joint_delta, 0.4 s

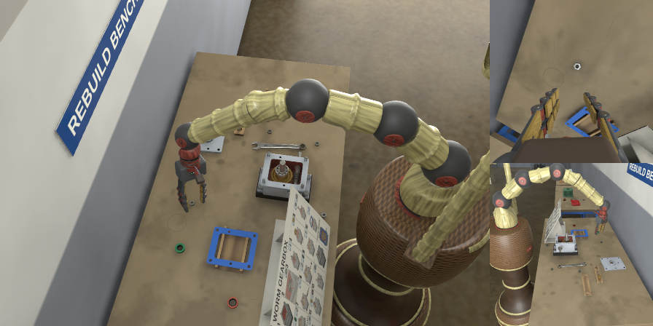R joints -22 50 18 62 23 53 35, 688 362 100, -13 28 -95, -47 -86 -20, 54. Torso joints 326. Base. Camera 112 830 1465, 32 -43 -85, -84 -55 -4

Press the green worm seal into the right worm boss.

R369567456421331518665500 B500500500
